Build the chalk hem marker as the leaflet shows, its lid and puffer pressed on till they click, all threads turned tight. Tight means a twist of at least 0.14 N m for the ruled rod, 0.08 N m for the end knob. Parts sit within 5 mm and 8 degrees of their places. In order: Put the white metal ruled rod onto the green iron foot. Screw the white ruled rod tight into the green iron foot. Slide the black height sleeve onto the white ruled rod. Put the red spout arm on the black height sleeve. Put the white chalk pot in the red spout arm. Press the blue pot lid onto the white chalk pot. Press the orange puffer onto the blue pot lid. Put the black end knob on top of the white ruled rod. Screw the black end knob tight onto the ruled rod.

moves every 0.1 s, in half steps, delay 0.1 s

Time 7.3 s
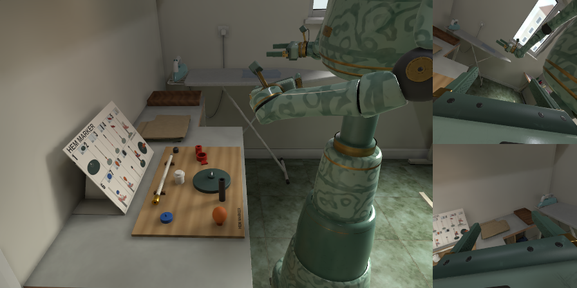C529 R562574599409508541540491591110e632500583 L544569461527508596591464477110e585538371

hold
B499498499
B498491497
B496483495
B494475493
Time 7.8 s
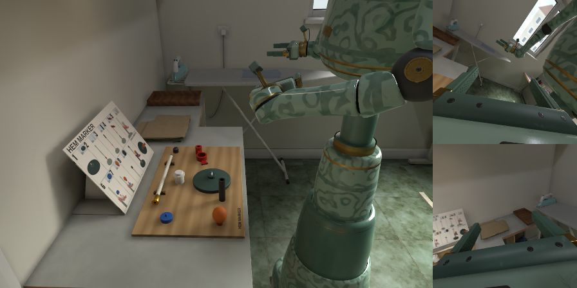C529 R563573601409508541541491591110e632500585 L545569463528508596590465477110e586538372

B492471492
B491469491
B492470491
B493474492
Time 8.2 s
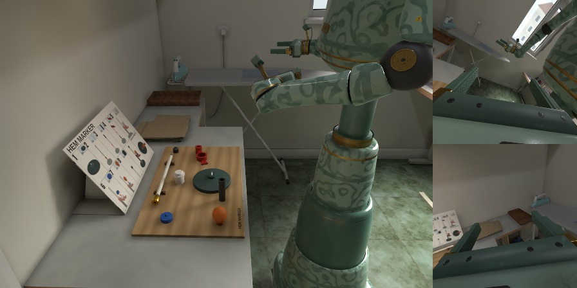C529 R571574615410508543543491590110e639500595 L549569478530508595590464475110e587538384

B495481495
B497489497
hold
hold
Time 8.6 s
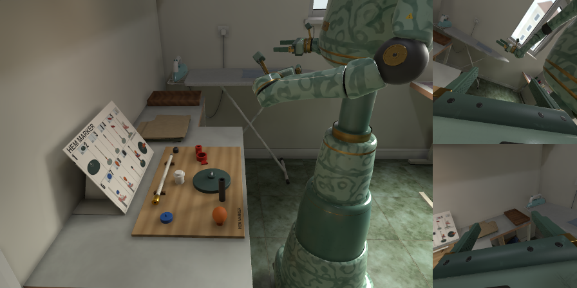C529 R575574623411508545544491589110e643500603 L551569486531508595590464473110e588538393

hold
hold
hold
hold
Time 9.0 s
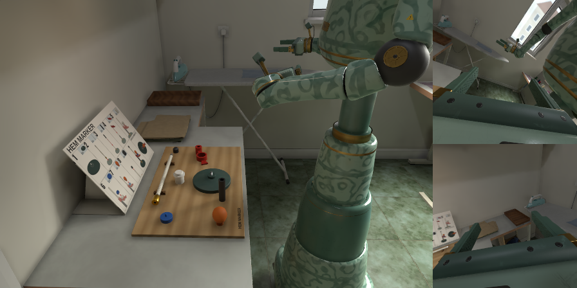C529 R575573622411508545544491589110e643500603 L551569485531508595590464473110e588538393

hold
hold
hold
R493500495510498496500 L494488501506494499500
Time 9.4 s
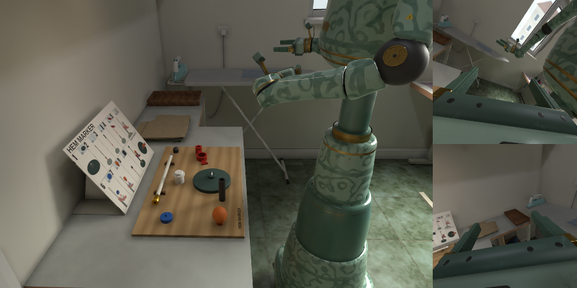C529 R575574622411508545544491589110e643500603 L551569485531508595590464473110e588538393

R486500490521494491500 L485474506514484498500
R472500478538488482500 L467452507526466496500
R458500466553484474500 L447434500533450493500
R449500455566480470500 L426426479535436491500
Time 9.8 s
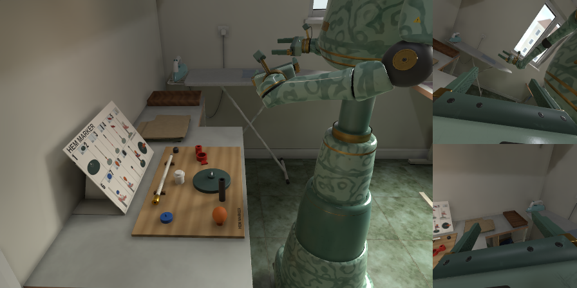C529 R570574619409508541537469588110e643501603 L546562486515495599592465484110e593539394

R444498450576478468500 L410428457533424489491
R443496446580476469500 L399438437526416484500
R443494446581474471500 L393452423517414479476
R443490444581472475500 L387466424506418475500e567504565
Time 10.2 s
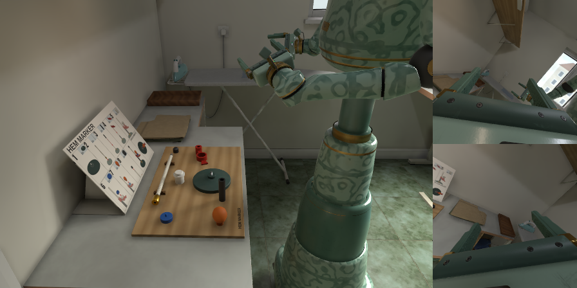C529 R559573608405509531513421561110e643504601 L527548477461477589586456526087e611542400

R442488442583472477500 L389480434495422470489
R444486442584472481500 L407490460488440472500
R446484440583472485492 L429490485486458478496e458498452
R448482439583472489500 L454482501490476489500e425488410
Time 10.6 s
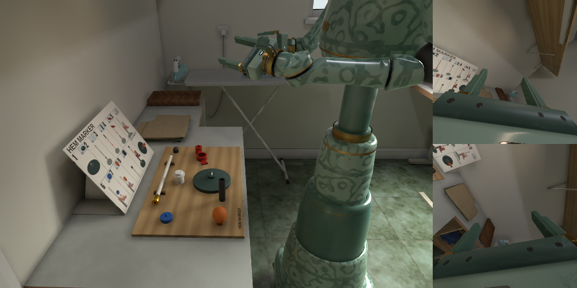C529 R547571596402509517492400504107e642507600 L506544466421492561554445563069e619543409

R450480439584472491494 L470490505491486493491e407476395
R452478437586470493500 L470502513484490490500e381462401
R454476438585470497494 L463510522474488486486e374460434
R456476438585470501500 L451506536459490484500e362456473
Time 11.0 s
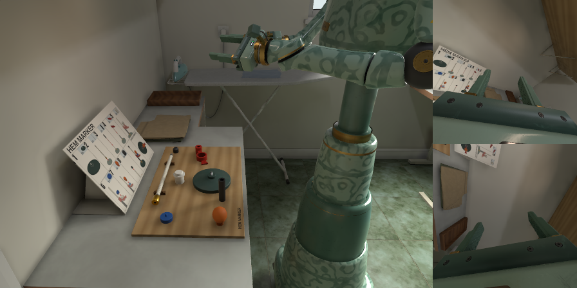C529 R536567583400509502492418444090e640511598 L499543468414502552544449574047e600539390

R459478442583472503493 L443510547445494482490
R460476439584472507500 L437514552429502483500
R462476439584472509493 L438518546420512482500
R464474437585472511500 L442518529418520480500
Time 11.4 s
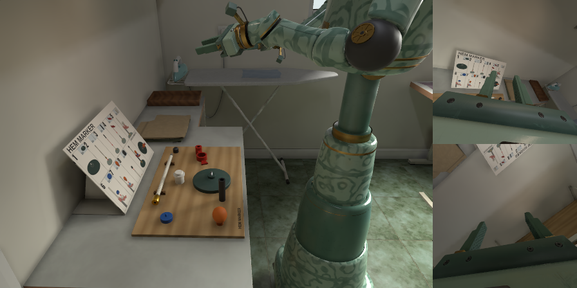C529 R527562570401508487509466407076e639515595 L486545478415531542538481591036e571529389

R464474439583470513492 L446516514418526478500
R468476438581470516500 L454512503423532475500e407412539
R468478440584472519491 L461504498431538470500e421412541
R471480442582472520500 L475496498448538468500e440422534
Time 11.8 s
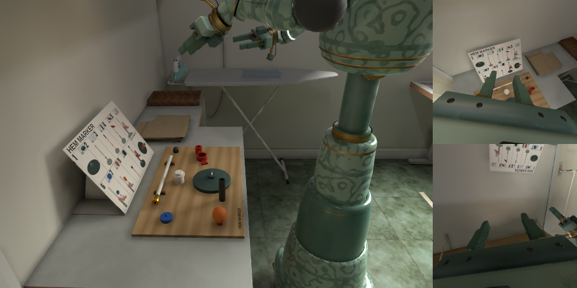C529 R520557557404510472529528408059e636520591 L475549480429565529555526579036e547512398

R471482442580472520490 L488488498463536469500
R471484444580472520500 L496488501478526477500
R471488444580470522489 L500490502490516485500
R471490444580470522500 L502494502497508492500
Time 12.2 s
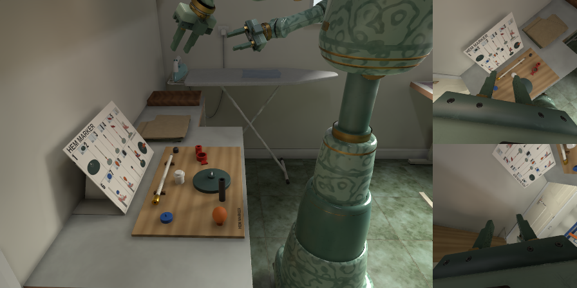C529 R513553545409516461536578448038e630524589 L472547480449583524576531557036e537498404

R469494444580470522488
R467498442580468522500
R465500441578466522494 L502500500
R462502439578464520500e407480516
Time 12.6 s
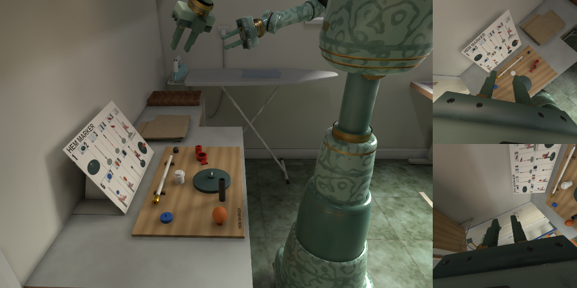C529 R506553533415527454525596509020e617524591 L472546480451584524578529555036e537497405

R462502437578462520500e397474512
R464504435576458521500e392466509
R463504433574456521500
R465502433572454521500
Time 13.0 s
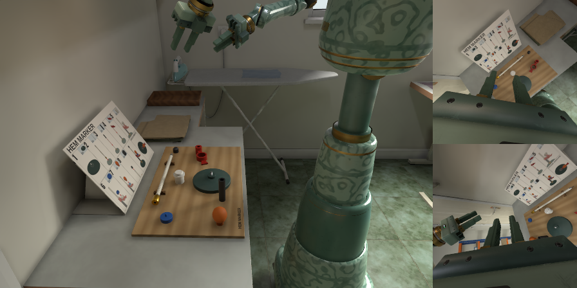C529 R498554519424541450500577564020e597519593 L472547480451584524578529555036e537497404

R467500432572452521500
R470498438570452522500
R473496441568452522500
R479498453557458517500
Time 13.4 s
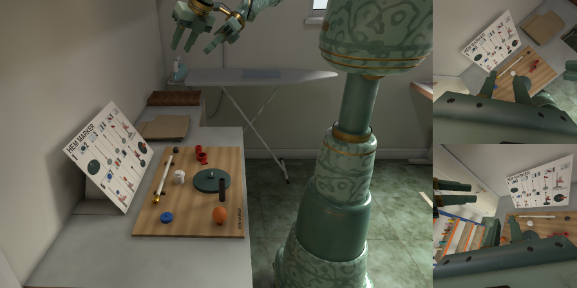C529 R491554506433555451463533587020e573509589 L472546480451584524578529555036e537497404

R485498466547464515500
R491498479530476510500
R496496486517484505500
R499498494509492503500
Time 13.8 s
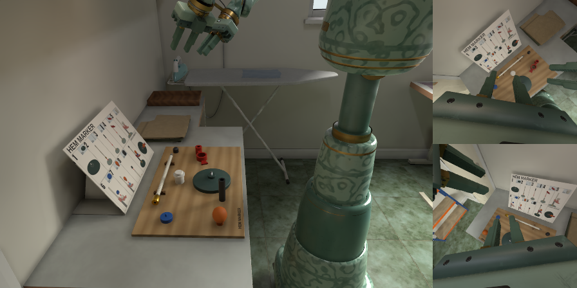C529 R488554499438563454442502582020e560501583 L472546480451584524578529555036e537497404

hold
hold
R500498500500500500500
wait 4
R502498498
R504498497
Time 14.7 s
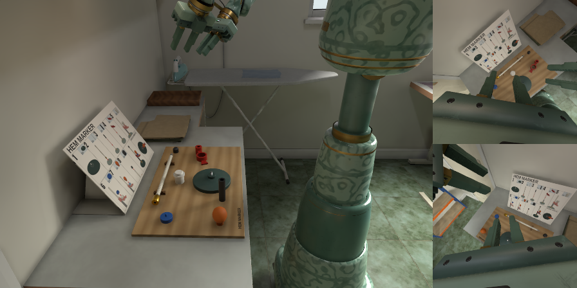C529 R487554499438564454440500580020e559499582 L472546480451584524578529555036e537497404

hold
hold
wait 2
R500498502e502508502 L500498500
Re500510502
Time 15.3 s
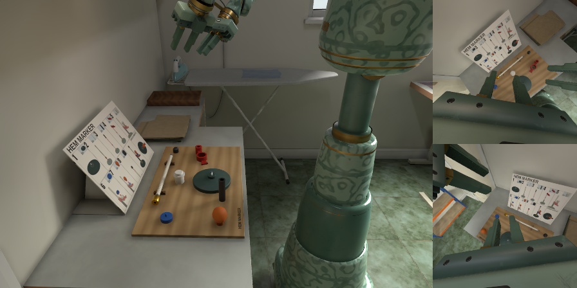C529 R487554498438564454440500580020e559499582 L472546480451584524578529555036e537497404

R502498500e499510504 L502498500e495508497
Re497510505 Le495510497
Re497512505 Le495514497
Re495514507 L500496500e493516497
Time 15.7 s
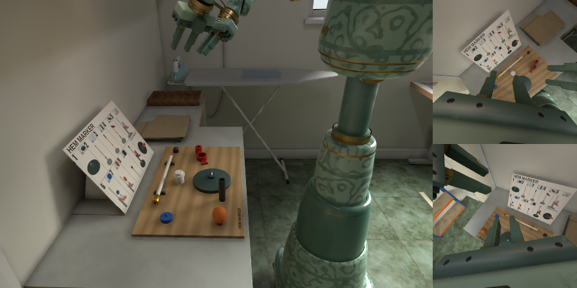C529 R488554499438564454440500580020e559501583 L472546480451584524578529555036e536499404

Re493516507 Le493518497
Re493516507 Le493520497
Re493518507 Le493520497
Re493520507 L502498500500502500500e491520497
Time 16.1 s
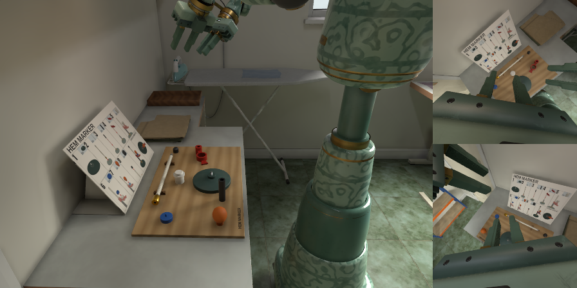C529 R488554499438564454440500580020e558505585 L472546480451584524578529555036e535503403

R500498500e493520507 Le492522499
Re495518505 Le492522501
Re495518505 L500498500e494520501
Re495518505 Le494518501
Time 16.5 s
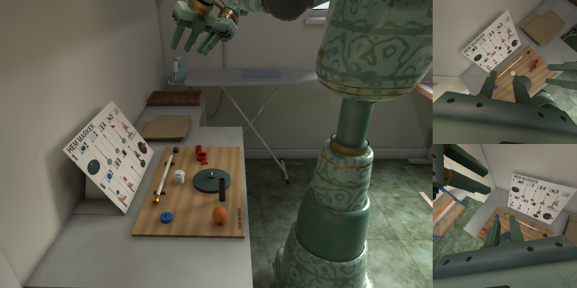C529 R487553499438564454440500580020e556509586 L472546480451584525578529555036e533507403

Re495518505 Le494518501
Re494516503 Le494518501
Re494516503 L502500500e494518503
R500500500e496514503 Le494514503
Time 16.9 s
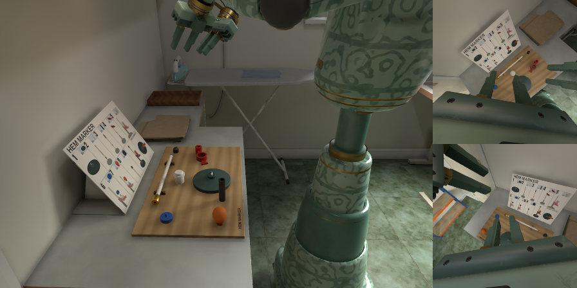C529 R488553499438564454440500580020e555513587 L472546480451584525578529555036e532511403

Re496512503 Le496510503
Re496508501 L500500500e496508503
Le496504503
L502502500
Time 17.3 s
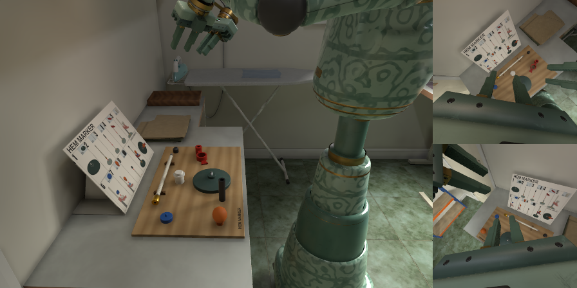C529 R487553499438564454440500580020e555515588 L472546480451584525578529555036e531514403

L502500500
hold
hold
R502502500
R502504500 L500504500
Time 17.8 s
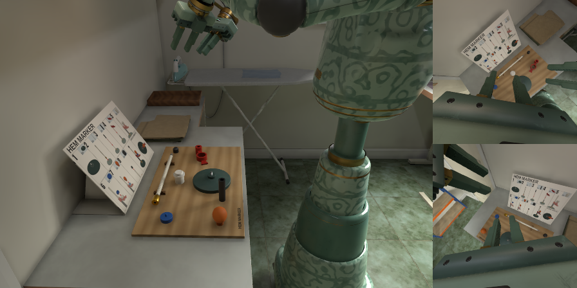C529 R487553499438564454440500580020e555515588 L472546480451584525578529555036e531514403

R502510500e498512500 L500510500e498514502
R500518500e498518500 L502518500e498520502
R500526500e498524500 L502524500e498526500
R500528500e498528500 L500528500e498528500
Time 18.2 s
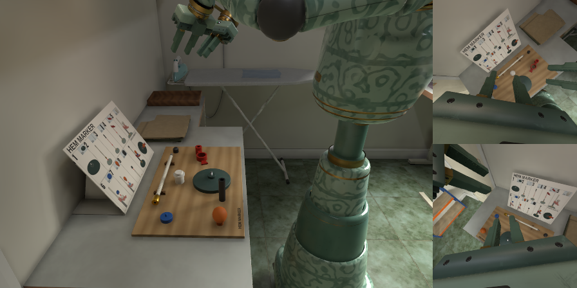C529 R488556499438564454440500580020e554518588 L472549480452584525578529555036e531517403

R502536500e498538500 L502538500e498538500
R500540500e498542500 L500542500e498542500
R500548500e498546500 L500548500e498546500
R500554500e498550500 L500554500e498550500
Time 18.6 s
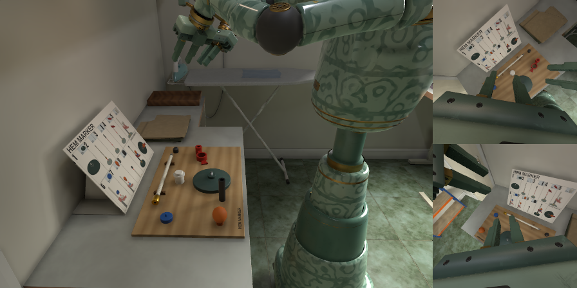C529 R487564499438564454440500580020e554525588 L472556480451584525578529555036e531524402

R502556500e498552500 L502556500e498552498
R502550500e498550500 L502550500e498550498
R502548500e498546500 L502546500e498546500
R502540500e496540501 L502540500e496540501
